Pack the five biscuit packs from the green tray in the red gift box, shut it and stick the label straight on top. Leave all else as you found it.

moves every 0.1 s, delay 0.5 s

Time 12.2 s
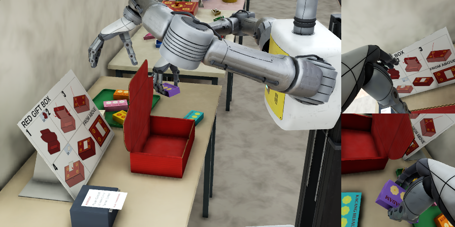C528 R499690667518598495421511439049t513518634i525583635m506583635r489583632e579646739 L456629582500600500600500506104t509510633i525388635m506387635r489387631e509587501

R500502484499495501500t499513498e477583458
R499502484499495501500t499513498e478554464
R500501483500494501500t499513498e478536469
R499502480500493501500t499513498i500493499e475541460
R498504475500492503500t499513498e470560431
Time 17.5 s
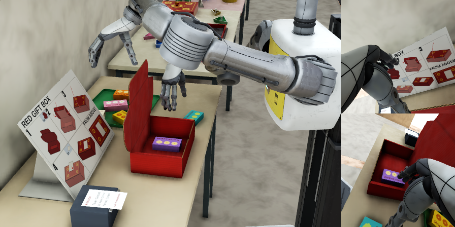C528 R507691644519598493453503412103t509490633i525612635m507613635r489613631e565692714 L456629582500600500600500506104t509510633i525388635m506387635r489387631e509587501

R462512537506519500500
R460512535507520502500
R458512533507521503500
R458512532506521504500e482502493
R458512532506522505500e482504491
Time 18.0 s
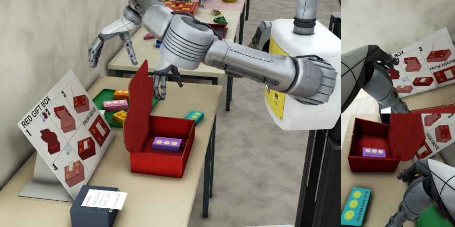C528 R500694668524597492432511428103t509490633i524610636m507613636r489613632e573687720 L456629582500600500600500506104t509510633i525388635m506387635r489387631e509587501

R459512532507523506500e482504490
R460511532507524507500
R460511532507525508500
R461511533507525509500
R464510531506524510500
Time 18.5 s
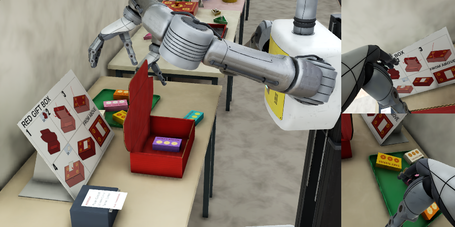C528 R476700689520598492409515461103t509490633i524610636m507613636r489613632e566685720 L456629582500600500600500506104t509510633i525388635m506387635r489387631e509587501

R477507520505515507500
R492503507503506503500
R500501500
hold
R501503499
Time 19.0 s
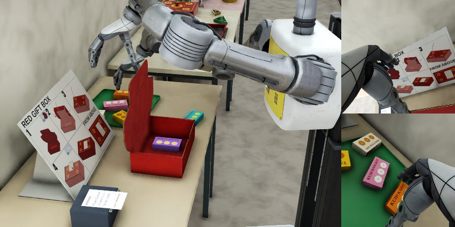C528 R454705707506600496400506505103t509490633i524610636m507613636r489613632e557687714 L456629582500600500600500506104t509510633i525388635m506387635r489387631e509587501

R501514498
R501525497
R501526498500499500500
R501519499t501504501i501500500m500498500r500498500
R501512499t501507501i501497500m500495500r500495500
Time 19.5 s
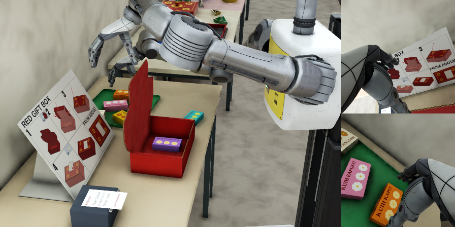C528 R448706712500600500402500519103t509490633i524610636m507613636r489613632e555689712 L456629582500600500600500506104t509510633i525388635m506387635r489387631e509587501

R501508499i500498500
R502506499t500501500i500503499m500496500r500496500
R502506499t500500501m500496500r500496500
Rm500496500r500496500
R501503499t500504501i500501500m500501500r500498500
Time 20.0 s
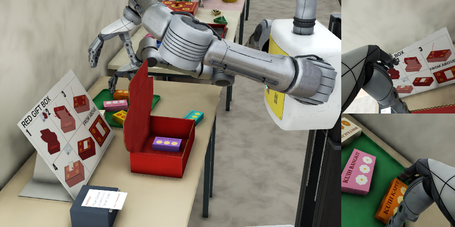C528 R448716712500600500402500518103t509491633i524610636m507613636r489613632e557692709 L456629582500600500600500506104t509510633i525388635m506387635r489387631e509587501

Rt501511502i500498501m500501500r500501500
Rt501516502i500494501m500498500r500499500
Rt500516502i500492502m500496500
Rt500514502m500495500
Rt500514502m500497500r500497501
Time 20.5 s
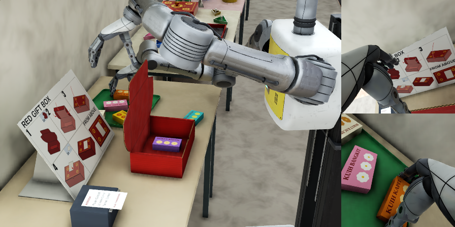C528 R448718712500600500402500518102t509491633i525611635m507607635r489606631e558693709 L456629582500600500600500506104t509510633i525388635m506387635r489387631e509587501

Rt500514502
Rt500514502
Rt500514502r500499500
Rt500514502
Rt500514502
Rt500514502e501485515
Rt500514502e504468530
Rt500514502e504458535
Rt500514502i499495501r500498500e502456532
Rt500514502e499454528
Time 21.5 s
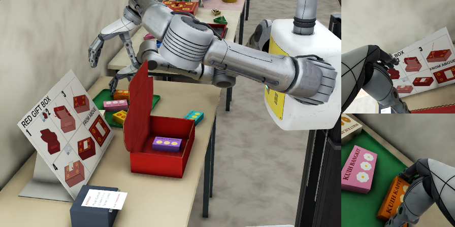C528 R448718712499600500402499518097t509494634i525610636m507606635r489606632e558694709 L456629582500600500600500506104t509510633i525388635m506387635r489387631e509587501

Rt500514502e496453524
Rt500514502e494454519
Rt500514502e492455515
Rt499514502e490457511
Rt499514502e490460508
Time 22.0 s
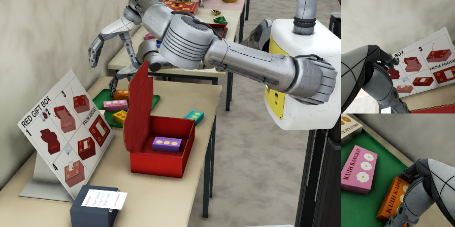C528 R448718712499600500402499518097t509494634i525610636m507606635r489606631e560679722 L456629582500600500600500506104t509510633i525388635m506387635r489387631e509587501

Rt499514502e488462505
Rt499514502e487465502
Rt499514502e487468500
Rt499514502e488471499
Rt499514502e486472497
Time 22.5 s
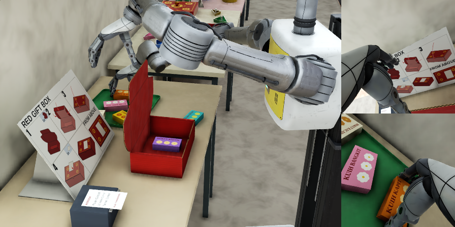C528 R448718712499600500402499518098t509494634i524610636m506606635r489606631e558655731 L456629582500600500600500506104t509510633i525388635m506387635r489387631e509587501

Rt499514502i500495501e485476496
Rt499514502e486477496
Rt499514502e487478495 Le499503502
Rt499514502e486478494 Le499500502
Rt499514502e486480493
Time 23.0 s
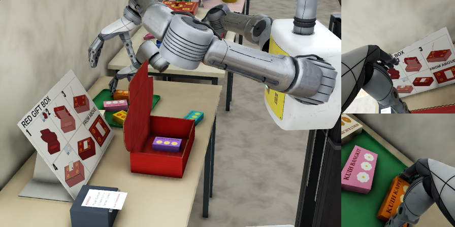C528 R448718712499600500402499518098t509494634i524610636m507606635r489606631e553638733 L456629582500600500600500506104t509510633i525388635m506387635r489387631e509587501

R502501499t499514502e488480493
R502492498t499514502e493480495
R503479498t499514502
R505465495501501497500t498514502
R509459491502501494500t498514502r500497501
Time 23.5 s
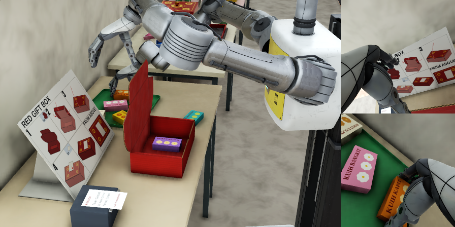C528 R448718712499600500402499518098t509494633i525610636m507606635r489606631e548626731 L456629582500600500600500506104t509510633i525388635m506387635r489387631e509587501

R513454485503501492500t498514502
R517452480503501490500t498514502
R520452476503501490500t498514502r500499500
R522454474503500490500t498514502e504477496
R523456473503500491500t498514502e504479496
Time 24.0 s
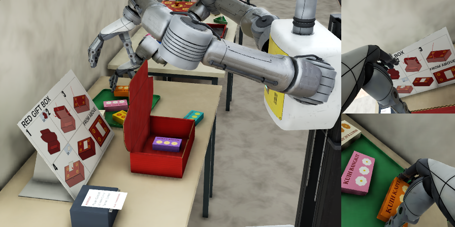C528 R449711712501600500402501518097t509494634i525608636m507606635r489606631e547615730 L456629582500600500600500506104t509510633i525388635m506387635r489387631e509587501

R523457470503500492500t498514502r500498500e501482495
R524459468503501492500t498514502
R525460466502501493500t498514502
R525462464502500494500t498514502
R526464463502500494500t498514502
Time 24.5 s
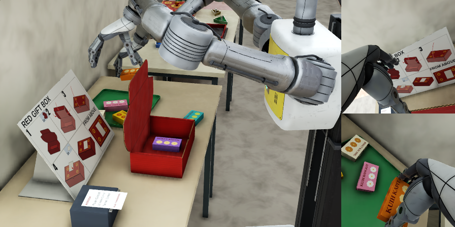C528 R458687702516599505403515521097t509494634i525608636m507606635r489606632e552602729 L456629582500600500600500506104t509510633i525388635m506387635r489387631e509587501

R526467460502501495500t498514502
R526470458501500495500t498514502r500497500
R526473456501500496500t498514502e486482486
R526475454501500497500t498514502e484480484
R526479452501500497500t498514502e480481481
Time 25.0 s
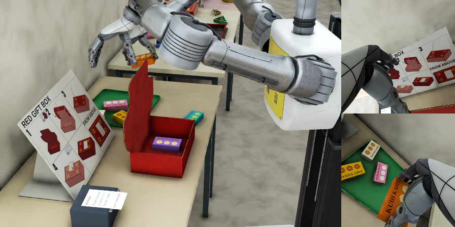C528 R471665686528596508406525523097t509494634i525608636m507606635r489606631e554594728 L456629582500600500600500506104t509510633i525388635m506387635r489387631e509587501

R526483451t498514502i500498501e479481479
R525487449t498514502e477480476
R524490448t498514502r500497501e474480472
R523495447500501500500t497513502i500497501m500497501r500496501e472480468
R521500447499500501500t497513502r500496501e472481465
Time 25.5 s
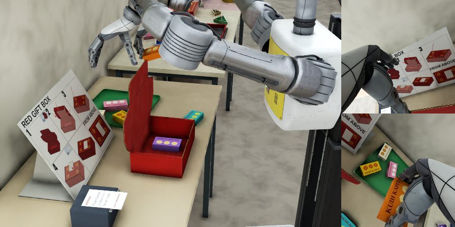C528 R485650665534594510408531524097t509494634i525608636m507606635r489606631e549586722 L456629582500600500600500506104t509510633i525388635m506387635r489387631e509587501

R516503457499500501500t497512501r500497501
R510504469499500501500t497512501m500496500
R508506476t497512501i500496501e491484476
R508506478499499501500t497512501r500498500e509457465
R508504478t497512501e523439453
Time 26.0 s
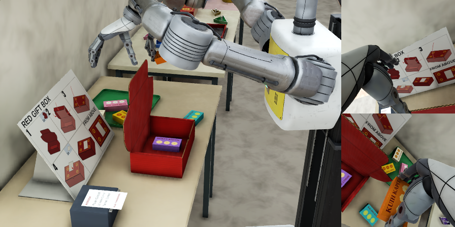C528 R497644639535593511408532525097t509495634i525609636m507607635r489607631e537576710 L456629582500600500600500506104t509510633i525388635m506387635r489387631e509587501

R508506472499500502500t497512501e532429431
R507512467499500504500t497511501r500497501e532436415
R506516464499501505500t497511501r500496501e521457418
R505522460498500505500t497511501r500497501e499484433
R503529458498500505500t496512501e475507451
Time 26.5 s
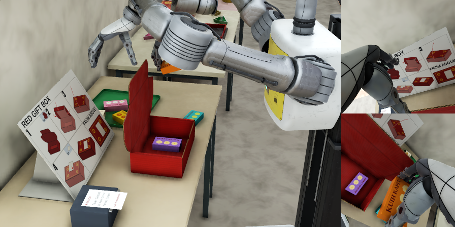C528 R502647623534594510408530524096t510495634i525609636m507607636r489607632e532564694 L455629583500600500600500506104t509510633i525388635m506387635r489387631e509587501

R499535458498500506500t496512501r500498500e464519457
R496539460497499507500t496512501e465523456
R493541462496499508500t496511501
R490543466496499508500t496511501r500497500
R485544471496499509500t496511501
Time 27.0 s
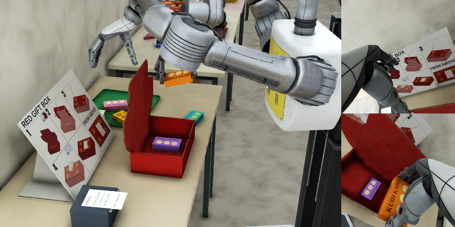C528 R505654605528596509406525524096t510495634i525609636m507607635r489607632e542538655 L456628582500600500600500506104t509510633i525388635m506387635r489387631e509587501

R480546476496499510500t496511501e458549479
R477547479495499510500t496512501r500496501e451562495
R478544482495499510500t496512501e451569507
R486528489t496512501e468548510
R496510496498500503500t496512501r501497500
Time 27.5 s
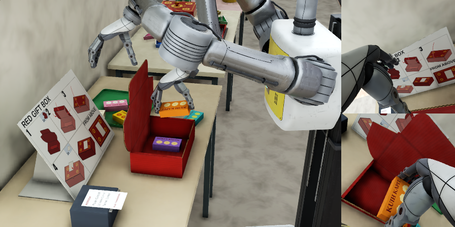C528 R501674585516599506404514522096t510495634i525609636m507607635r489607631e525550631 L456629582500600500600500506104t509510633i525388635m506387635r489387631e509587501

Rt496512501
R502500500t496512501
R500504501t496511501
R499522501499501501500t496511501r500496501e483532511
R499540501t496512501e472562519
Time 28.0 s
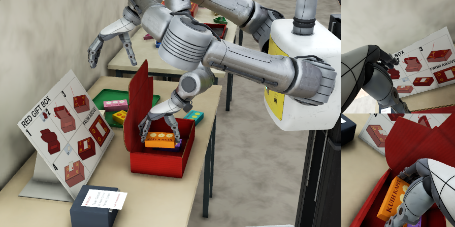C528 R490695574501600501402501520096t510495633i525609636m507607635r489607632e504578625 L455629582500600500600500506104t509510633i525388635m506387635r489387631e509587501

R499545502t496512501e473571522
R500539501t496512501r500497501e481561521
R502529501t496512501e488549518
R502521500t497509501i500497501m500497500r500498500e493536514
R501513500t499503500i500499500m500499500r500499500e497522508
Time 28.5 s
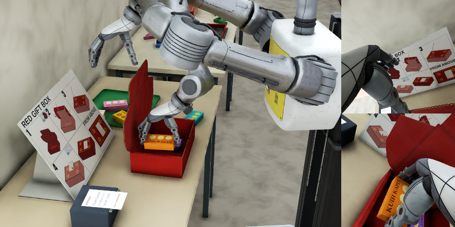C528 R490698574500600500402500520096t510495633i525609636m507607635r489607631e501584627 L456628582500600500600500506104t509510633i525388635m506387635r489387631e509587501

R501509500t500499500i500499500m500501500r500500499
R501505500i500501500r500501500
R502505500t500500501m500502500r500502500
hold
Rt500499500m500503500r500503500
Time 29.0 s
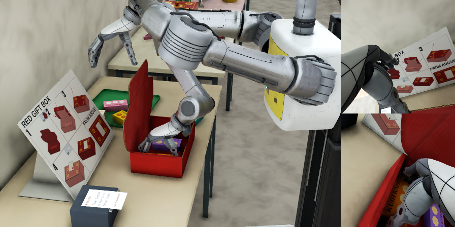C528 R489715574500600500402500521096t510495633i525609636m507607635r489607632e492614636 L456629582500600500600500506104t509510633i525388635m506387635r489387631e509587501

Rm500503500
hold
R501499501 L501500500
R501489501500500499500 L501496498
R501475501500500498500 L502492496
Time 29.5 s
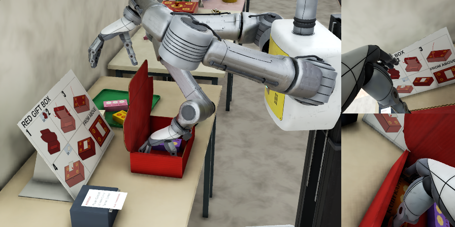C528 R490719574499600500402499521102t509491633i525610635m507609635r489609632e491618636 L456629582500600500600500506104t509510633i525388635m506387635r489387631e509587501

R502459500501500499500e505461506 L503490495
R505449500502500499500t500499500i500502499m500501500r500501500e508452505 L503490496
R510444500504501500500i500503499r500502500e511449502 L502490496
R516445501506501500500e514450498 L501491496
R518446503507501499500e517450498 L501491495
R517446506506502499500e520450502 L502490495
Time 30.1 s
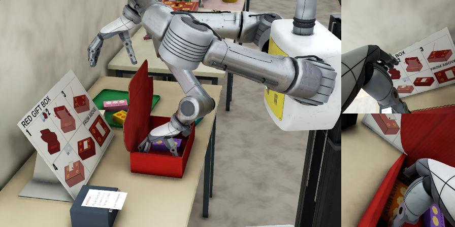C528 R489714575500600499402500521103t509491633i525609636m507611635r489611632e492613638 L456627581500600500600500506104t509510633i525388635m506387635r489387631e510586500

R515446510506502499500 L502491495
R512446513506501499500 L501491496
R506447517506500499500 L501491496
R500447521505501500500 L502491496
R494450525504501500500 L502491496
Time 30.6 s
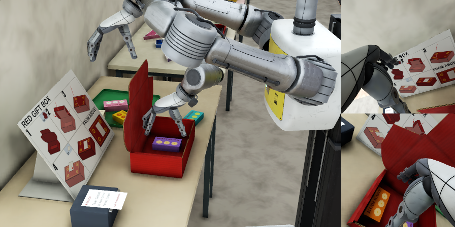C528 R495685575501600506402499522103t509489633i525610636m507612635r489613632e498588638 L456622578500600500600500506104t509510633i525388635m506387635r489387631e511584499

R488453529504500499500 L502490496
R481459533504500499500e522484542 L501490496
R476465535503500500500 L501491496
R470472538503500500500 L501491495
R466480539 L501491495
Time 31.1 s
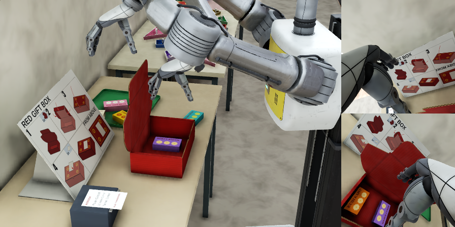C528 R499660582502599515403498523103t509489633i525611635m507612635r489613632e510566647 L456617576500600500600500506104t509510633i525388635m506387635r489387631e513582497

R463489540502500500500 L501491495
R461497540 L502491496
R460505539501499500500e502517529 L502491495
R460511538 L502490495
R461517535500499501500 L502490494
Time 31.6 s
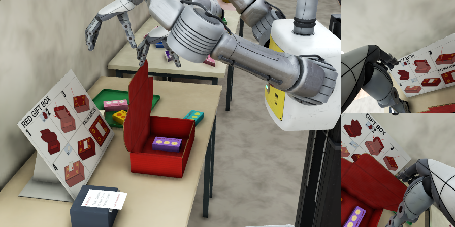C528 R488636601503598520403498524103t509489633i525611635m507612635r489613632e520560670 L456611573500600500600500506104t509510633i525388635m506387635r489387631e514580496

R462524534499498501500 L502491494
R463530532498498501500 L501491495
R465533530498498501500 L501491495
R467537528498498501500e494524512 L502491495
R469540526497498502500e494524510 L503490494
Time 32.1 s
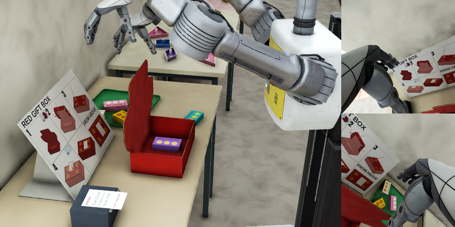C528 R467634622504597522403499523103t509490633i525611635m507612635r489613632e523568687 L456606571500600500600500506104t509510633i525388635m506387635r489387631e516578495

R471543524497497502500 L503490494
R473545523496497501500 L502490494
R475547522496497501500 L501491494
R476548520495497501500e492528506 L501491494
R478550518495497501500e491528503 L502491494
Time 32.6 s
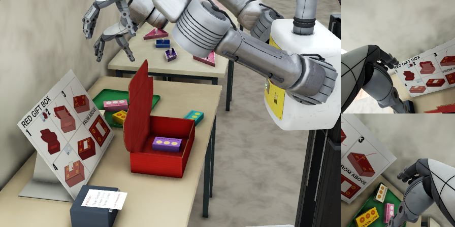C528 R447649639504598520402500519103t509490633i525611635m507612635r489613632e521581697 L456601568500600500600500506104t509510633i525388635m506387635r489387631e517576494

R479551517494497501500e491532503 L502491494
R480552516494496502500e492534503 L502491494
R480552516493496502500e492534501 L502490494
R481552515493496501500e491534498 L502491494
R484549514494496501500 L502492495
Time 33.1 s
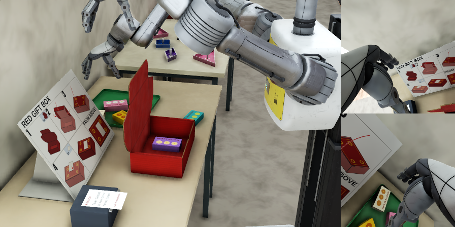C528 R434670651503599515401501515103t509490633i525611635m507612635r489613632e518596703 L457596566500600500600500506104t509510633i525388635m506387635r489387631e519574493

R490531508 L502495496
R497513501498499501500
hold
R502500497
hold
